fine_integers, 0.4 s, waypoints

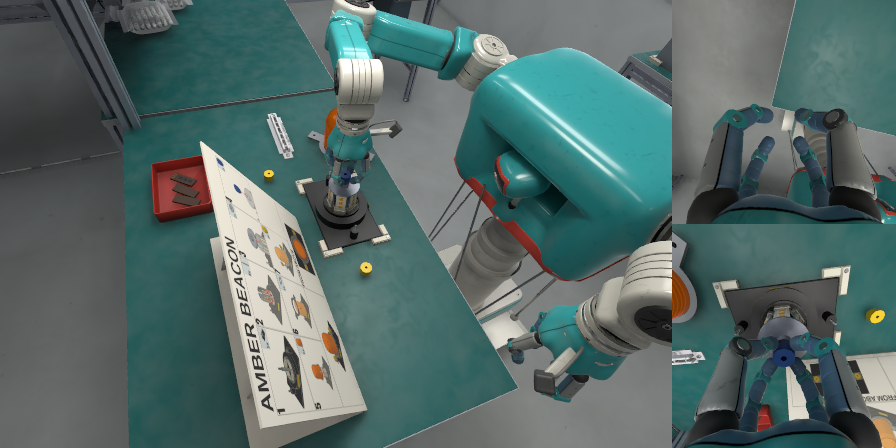R 463 -167 873, 0 -1 -100, 84 55 -1, 23, tips 0 -18 123, 18 0 124, 0 18 124, -19 0 123. L 400 289 931, -1 1 -100, 81 -58 -1, 36, tips 0 25 123, 25 0 123, 0 -25 123, -25 0 123. Camera 733 271 1398, -30 -51 -81, -90 42 7
46297,-16671,87337,14902,27649,-102,2255,0,-1770,12335,1795,0,12350,0,1825,12373,-1902,0,12301,40025,28861,93127,-27853,-14338,47,3621,0,2484,12325,2475,0,12290,0,-2478,12344,-2461,0,12324

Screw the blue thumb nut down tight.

46329,-16646,87327,23684,20616,-10,538,0,-939,11872,581,0,11660,0,494,11676,-748,0,11714,40027,28869,93123,-27853,-14339,48,3594,0,2485,12329,2486,0,12286,0,-2469,12349,-2477,0,12332
